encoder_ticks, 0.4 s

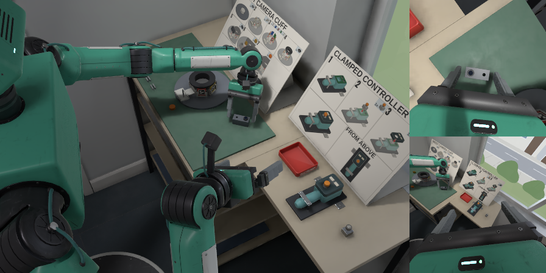R joints 41 40 -12 142 -119 89 -4, 499 -175 1314, 70 54 -48, 72 -56 42, 110. L joints 47 34 -43 59 75 -97 -111, 647 330 902, -25 -36 -90, -84 55 1, 78. Torso joints 780. Base. Camera 310 -667 2023, 13 64 -76, 97 -25 -4
2518,2503,1916,3663,693,3056,1999,110,2587,2436,1559,2722,2905,943,785,78,780,0,0,2048

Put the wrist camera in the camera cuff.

2518,2503,1916,3663,693,3056,1999,110,2584,2429,1556,2706,2899,955,774,78,780,0,0,2048
